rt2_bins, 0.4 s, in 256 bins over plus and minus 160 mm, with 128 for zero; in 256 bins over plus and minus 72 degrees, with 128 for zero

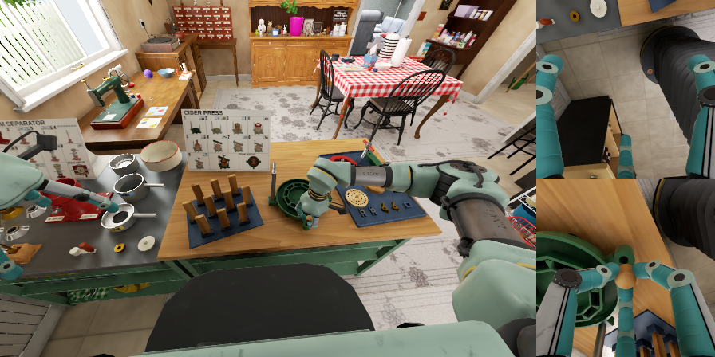R 429 -168 83, 1 0 -100, -50 87 -1, 16, tips 0 -16 145, 14 9 145, -13 8 145. L 295 380 365, 0 0 -100, 36 -93 0, 142, tips 0 82 147, 71 -41 147, -71 -41 147. Base. Head -4 47. Camera 105 16 665, 68 -6 -73, -8 -100 2

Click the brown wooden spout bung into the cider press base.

0 128 127 124 128 129 128 226 128 129 127 129 128 128 127 127 127 128 128 128 128 128 128 0 128 128 128 128 128 128 128 128 128 128 128 128 128 128
